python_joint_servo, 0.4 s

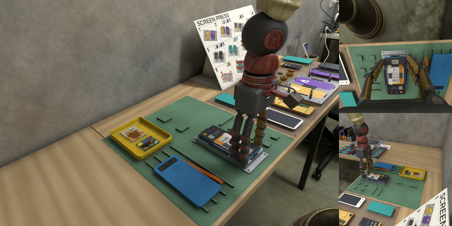R joints -25 28 42 94 -1 16 53, 478 209 42, 1 0 -100, 46 89 0, 74. Torso joints 340. Camera 479 691 437, 34 -78 -52, -93 -35 -9
arm.servo_j([-0.438, 0.482, 0.732, 1.633, -0.012, 0.282, 0.931])
arm.gripper.move(0.074)
torso.move(0.340)

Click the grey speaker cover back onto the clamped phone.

arm.servo_j([-0.437, 0.467, 0.727, 1.643, -0.013, 0.293, 0.931])
arm.gripper.move(0.044)
